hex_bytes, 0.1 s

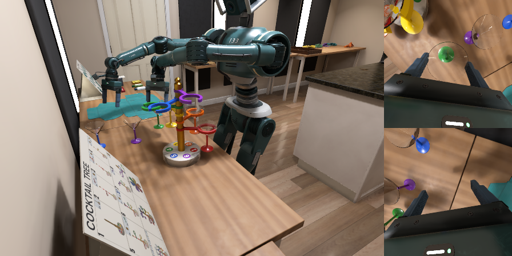R -450 399 1098, -15 96 -22, -82 0 57, 100. L -189 391 1028, -9 96 -27, -95 0 32, 85. Base. Camera 566, -1 46 89, 100 2 0

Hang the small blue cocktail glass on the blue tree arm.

80080080080080080017686981D7097F27F684E459800800800
